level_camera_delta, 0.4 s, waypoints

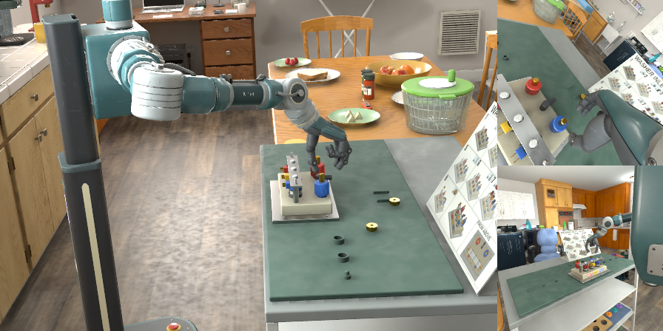R 153 608 1534, -1 100 0, 92 0 39, 43, tips 15 20 124, 23 79 125, 6 77 125, -10 40 66, -21 39 59. Base. Camera 1548, -2 36 93, 100 5 0

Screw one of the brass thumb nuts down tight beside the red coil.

R554516442500466500492t500504499i500494499m500494499r500500499l500500499 B500500500
